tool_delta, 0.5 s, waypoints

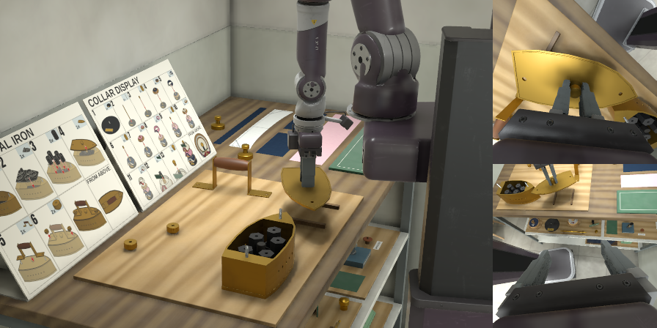R 570 555 1672, -68 73 9, 14 1 99, 94. L 144 705 1654, 1 100 0, 5 0 -100, 21. Base. Camera 818, 0 37 93, 100 -1 0

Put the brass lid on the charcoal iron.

R500500500500500500500 L481538477500500438490
